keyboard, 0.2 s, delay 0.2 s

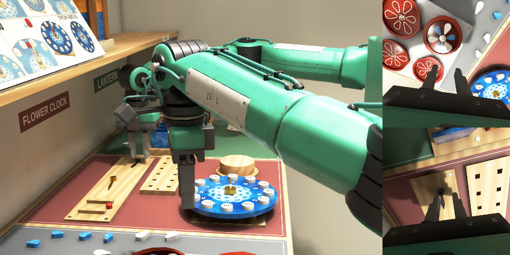R -152 401 1205, 1 100 0, 98 -1 -21, 26. L -15 299 682, 0 100 0, -11 0 99, 36. Base. Camera 435, -1 26 96, 100 3 0

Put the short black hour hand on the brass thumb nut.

R> f1
